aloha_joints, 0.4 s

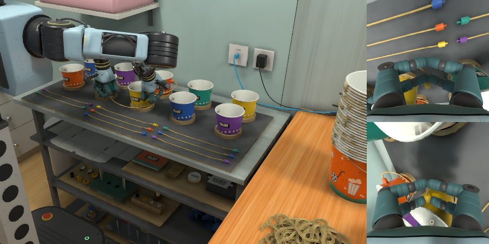R joints 83 63 -111 114 -133 47 73, 511 -240 72, 50 10 -86, -87 8 -49, 0, tips 19 -7 109, 19 6 108, -19 11 108, -19 -12 109. L joints 54 4 -75 86 -130 96 151, 411 -66 63, 5 -2 -100, 24 97 0, 0, tips 19 5 110, 19 -6 110, -19 -7 109, -19 7 109. Torso joints 648. Base. Camera -575 -1010 707, 75 44 -50, 51 -86 1
[0.939, 0.066, -1.305, 1.507, -2.268, 1.675, 2.634, 0.00, 0.019, 0.005, 0.110, 0.019, -0.006, 0.110, -0.019, -0.007, 0.109, -0.019, 0.007, 0.109, 1.455, 1.104, -1.940, 1.986, -2.320, 0.817, 1.271, 0.00, 0.019, -0.007, 0.109, 0.019, 0.006, 0.108, -0.019, 0.011, 0.108, -0.019, -0.012, 0.109, 0.648, 0.000, 0.000, 0.000]

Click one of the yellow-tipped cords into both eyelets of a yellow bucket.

[1.099, 0.165, -1.490, 1.721, -2.360, 1.610, 2.122, 0.00, 0.019, 0.000, 0.107, 0.019, 0.000, 0.105, -0.019, -0.003, 0.106, -0.019, 0.002, 0.106, 1.454, 1.101, -1.940, 1.983, -2.323, 0.818, 1.274, 0.00, 0.019, -0.006, 0.108, 0.019, 0.006, 0.107, -0.019, 0.009, 0.107, -0.019, -0.008, 0.108, 0.648, 0.000, 0.000, 0.000]
